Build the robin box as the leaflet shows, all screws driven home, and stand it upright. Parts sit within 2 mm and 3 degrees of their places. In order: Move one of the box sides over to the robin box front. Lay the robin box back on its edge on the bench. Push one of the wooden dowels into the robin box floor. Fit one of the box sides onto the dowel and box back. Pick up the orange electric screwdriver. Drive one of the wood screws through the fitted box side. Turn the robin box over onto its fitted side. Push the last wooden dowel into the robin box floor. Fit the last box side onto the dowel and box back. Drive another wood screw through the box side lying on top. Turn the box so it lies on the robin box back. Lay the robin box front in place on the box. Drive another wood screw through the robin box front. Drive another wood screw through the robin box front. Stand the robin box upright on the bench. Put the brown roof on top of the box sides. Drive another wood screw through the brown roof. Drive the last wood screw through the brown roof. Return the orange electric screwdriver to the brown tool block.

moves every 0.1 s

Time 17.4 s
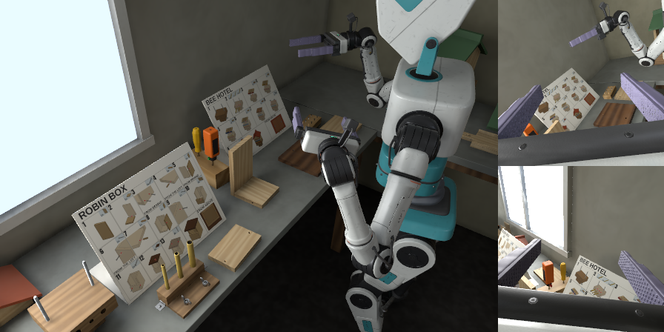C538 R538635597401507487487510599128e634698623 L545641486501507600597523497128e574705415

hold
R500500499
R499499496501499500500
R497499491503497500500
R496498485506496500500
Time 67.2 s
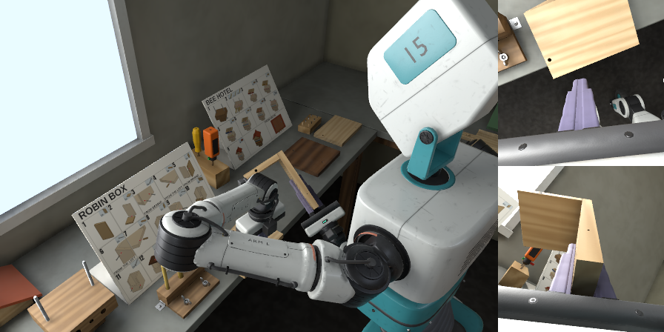C538 R531700492448454572584459535018e631714476 L502720436500599516578490562000e466628364

R490520530479496500500e504497505
R490520531479497500500e503496506
R489519533479498500500e502496507
R489520535478499500500e502495508
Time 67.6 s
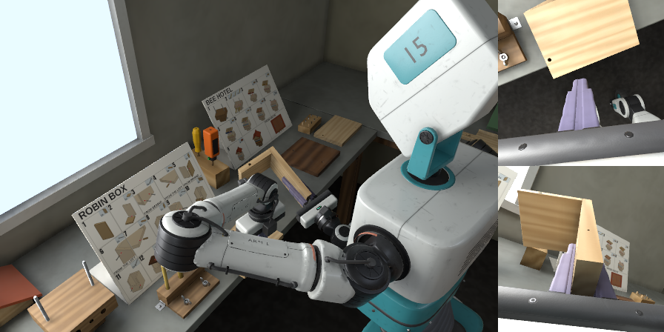C538 R526710507444481581582473550018e633712479 L502720436500599516578490562000e466628364

R490521537478500501500e501494509
R490521539479500501500e499493510
R490521541480501501500e497493511
R490520540481502500500e495492511
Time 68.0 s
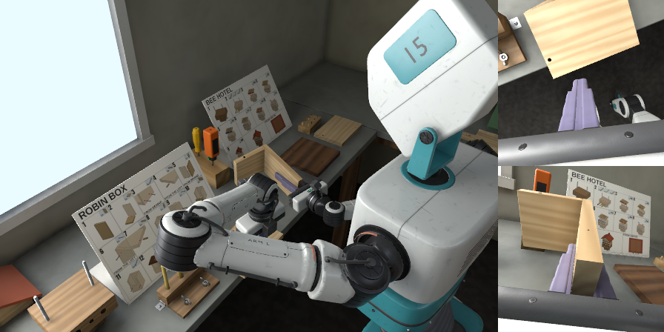C538 R522720525445509583583492555018e632709483 L502720436500599516578490562000e466628364

R492516532485502500500
R495510522489501501500
R498504511495501501500
R500500504
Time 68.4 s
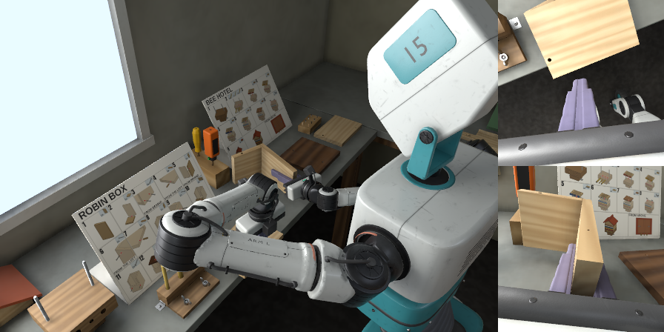C538 R520724533447521582584500555018e631707486 L502720436500599516578490562000e466628364

hold
hold
hold
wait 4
R500507500
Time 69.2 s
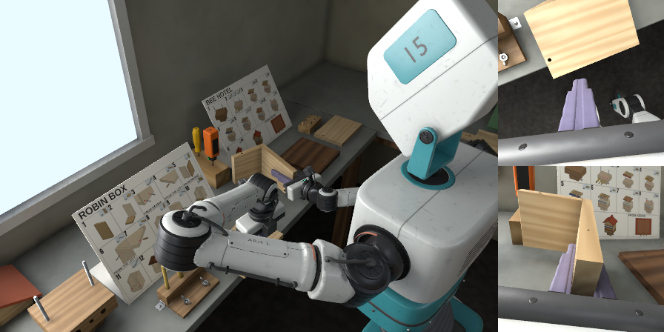C538 R520725533447521582584500554018e630707486 L502720436500599516578490562000e466628364

R500514500
R500516499500499501500
R500514499
R501511500
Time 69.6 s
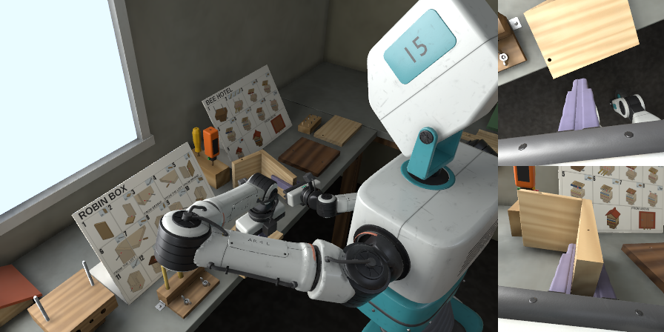C538 R520732533446521582583500555018e631709484 L502720436500599516578490562000e466628364

R500509499e498500500
R500505499
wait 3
R500500500
hold
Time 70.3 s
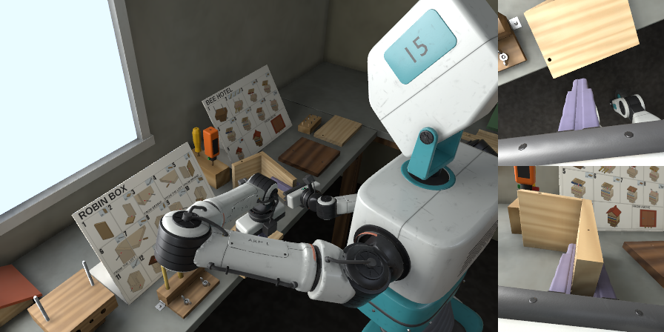C538 R520733533446520582583500555018e630709484 L502720436500599516578490562000e466628364

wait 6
R500500500500500500526
hold
hold
hold
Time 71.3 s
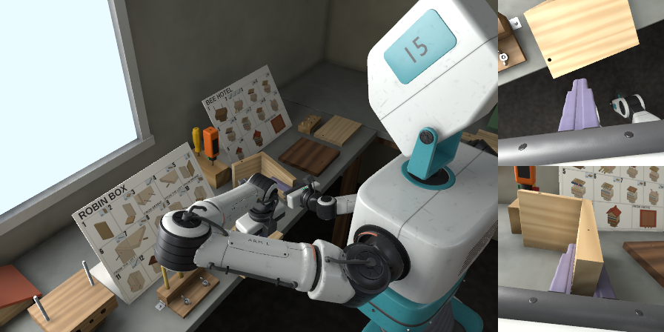C538 R520733533446520582583500555018e630709484 L502720436500599516578490562000e466628364

hold
hold
hold
R505499493
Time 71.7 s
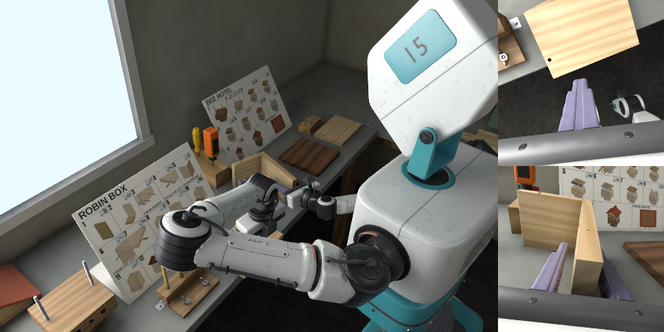C538 R520733533446520582583500555044e630709484 L502720436500599516578490562000e466628364

R512498484
R519495474
R523491467e519504494
R524489464e519503493
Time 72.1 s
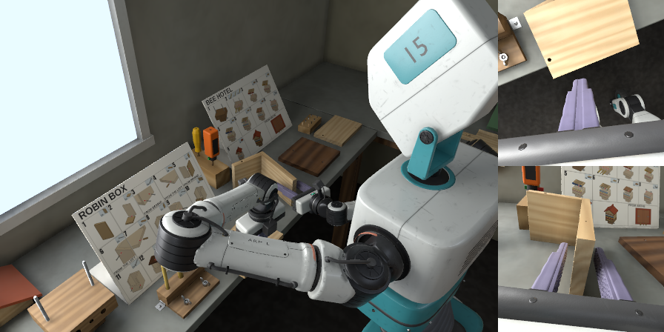C538 R527731522446521581583500555044e637710481 L502720436500599516578490562000e466628364

R524490465e518504491
R521491470e514504492
R516494478
R508497488
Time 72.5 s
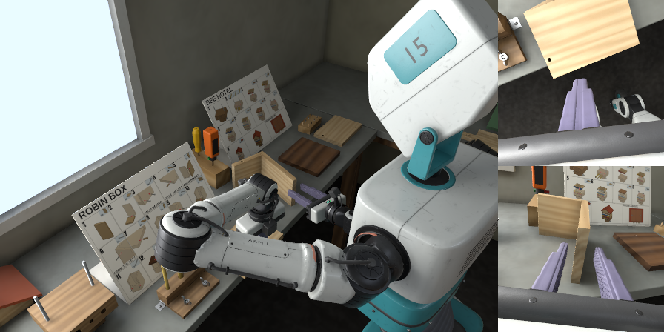C538 R536727508446521581583500555044e644712478 L502720436500599516578490562000e466628364

hold
hold
hold
R511498498500501496500
